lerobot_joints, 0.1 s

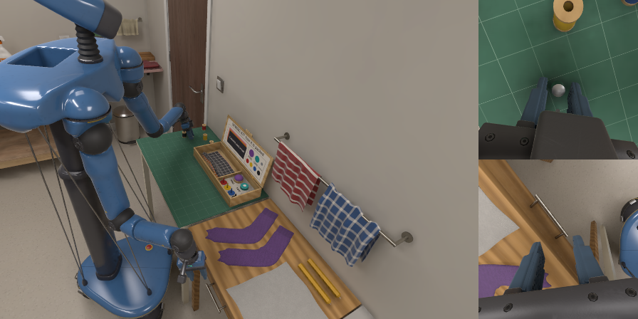R joints 33 3 112 8 -102 -120, 439 -410 92, 26 0 -97, -97 1 -26, 40. L joints 71 21 73 19 -88 -73, 314 672 22, 34 -1 -94, -3 -100 0, 31. Torso joints 706. Base. Camera 468 -1004 1108, 9 79 -60, 99 -4 10
{"right_j1.pos": 32.8, "right_j2.pos": 2.7, "right_j3.pos": 111.9, "right_j4.pos": 8.3, "right_j5.pos": -101.7, "right_j6.pos": -119.8, "right_grip.pos": 43, "left_j1.pos": 71.1, "left_j2.pos": 21.3, "left_j3.pos": 72.8, "left_j4.pos": 19.1, "left_j5.pos": -88.3, "left_j6.pos": -72.6, "left_grip.pos": 33, "t1.pos": 706.2, "forward.pos": 0.0, "left.pos": 0.0, "turn_left.pos": 0.0}

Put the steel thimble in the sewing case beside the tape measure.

{"right_j1.pos": 32.8, "right_j2.pos": 2.7, "right_j3.pos": 111.9, "right_j4.pos": 8.3, "right_j5.pos": -101.7, "right_j6.pos": -119.8, "right_grip.pos": 43, "left_j1.pos": 71.0, "left_j2.pos": 21.2, "left_j3.pos": 72.9, "left_j4.pos": 19.1, "left_j5.pos": -88.3, "left_j6.pos": -72.6, "left_grip.pos": 28, "t1.pos": 706.2, "forward.pos": -0.1, "left.pos": -0.2, "turn_left.pos": 0.0}
